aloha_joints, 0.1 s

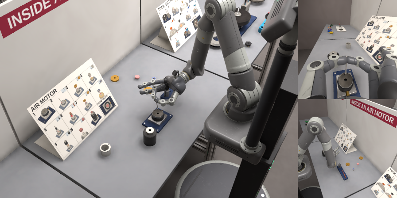R joints 21 30 0 142 53 94 -111, 421 149 157, 23 95 -22, 97 -24 1, 0, tips 0 -11 157, 30 101 173, 0 7 159, -30 111 168. Torso joints 751. Base. Camera -190 1100 1311, 40 -58 -71, -82 -57 1
[0.365, 0.524, 0.000, 2.487, 0.928, 1.635, -1.936, 0.00, 0.000, -0.011, 0.157, 0.030, 0.101, 0.173, 0.000, 0.007, 0.159, -0.030, 0.111, 0.168, 0.751, 0.000, 0.000, 0.000]

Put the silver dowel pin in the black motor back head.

[0.443, 0.706, 0.065, 2.452, 0.886, 1.733, -2.111, 0.00, 0.000, -0.010, 0.156, 0.030, 0.101, 0.173, 0.000, 0.004, 0.157, -0.030, 0.111, 0.168, 0.751, 0.000, 0.000, 0.000]
